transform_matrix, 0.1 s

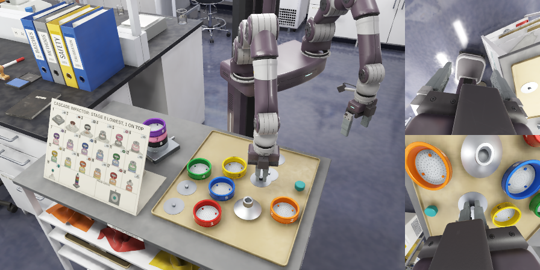R 447 -392 72, -1 1 -100, -62 -79 0, 12. L 450 34 106, 0 0 -100, 0 -100 0, 94. Base. Camera 1050 -918 877, -70 36 -62, 49 87 -4
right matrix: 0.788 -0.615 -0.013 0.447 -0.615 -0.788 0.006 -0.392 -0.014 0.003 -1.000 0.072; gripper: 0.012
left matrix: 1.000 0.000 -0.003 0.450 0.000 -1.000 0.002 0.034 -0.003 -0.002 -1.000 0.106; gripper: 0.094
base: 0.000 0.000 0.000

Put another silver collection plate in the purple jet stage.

right matrix: 0.765 -0.644 -0.009 0.432 -0.644 -0.765 0.002 -0.401 -0.008 0.005 -1.000 0.095; gripper: 0.006
left matrix: 1.000 0.000 -0.001 0.449 0.000 -1.000 0.001 0.035 -0.001 -0.001 -1.000 0.107
